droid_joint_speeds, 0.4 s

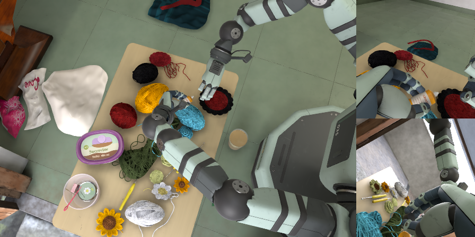R joints 128 13 4 93 -58 -21 -75, 515 -40 447, 19 44 -88, -7 90 44, 9, tips 13 28 104, 20 48 105, 5 50 105, -9 35 48. L joints 104 14 49 58 5 -53 -17, 572 -12 411, -60 -47 -65, -76 60 27, 15, tips 12 -26 104, 20 -51 105, 5 -54 105, -9 -36 47. Torso joints 161. Camera 456 366 1424, 11 -29 -95, -94 -35 0

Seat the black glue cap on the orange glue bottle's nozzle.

[-0.63, 0.38, 0.46, -0.68, -0.36, -0.29, -0.11, 1.00, 0.000, 0.000, 0.000, 0.000, 0.000, 0.000, 0.000, 0.000, 0.000, 0.000, 0.001, -0.003, 0.01, 0.00, 0.00, 0.01, 0.00, 0.00, 0.00, 0.99, 0.000, 0.000, 0.000, 0.000, 0.000, 0.000, 0.000, 0.000, 0.000, 0.000, 0.000, 0.000, -0.003]
